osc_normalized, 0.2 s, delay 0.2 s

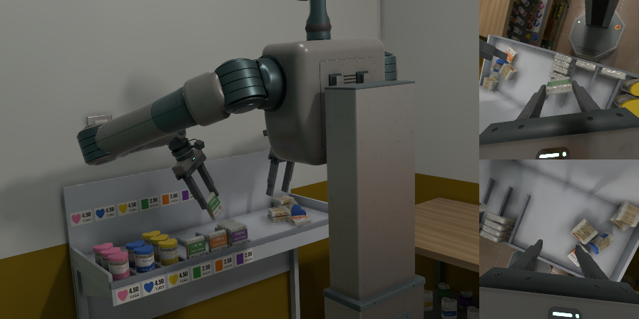R 525 -225 140, 19 13 -97, 27 -96 -8, 84. L 536 57 161, -13 -39 -91, -46 84 -29, 66. Base. Camera -991 999 630, 80 -56 -19, -58 -81 -5

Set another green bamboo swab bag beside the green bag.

[-0.043, -0.164, -0.088, -0.047, 0.107, -0.298, -0.32, -0.095, 0.211, 0.005, 0.174, -0.103, -0.211, 0.01, 0.000, 0.000, 0.000]
